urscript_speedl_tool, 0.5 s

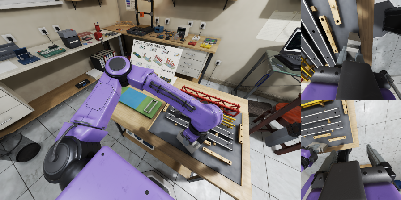R 401 304 81, 0 100 0, 84 0 -54, 94. L 179 481 177, 0 100 0, -80 0 -60, 27. Head 32 48. Camera 545, 0 74 67, 100 0 0

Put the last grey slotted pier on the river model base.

speedl(in_tool([0.000, 0.000, 0.000, 0.00, 0.00, 0.00]), a=5) # right
rq_move(0) # right
speedl(in_tool([-0.155, 0.002, -0.051, 0.00, -0.01, 0.60]), a=5) # left
rq_move(255) # left
set_head([0.00, 0.00])
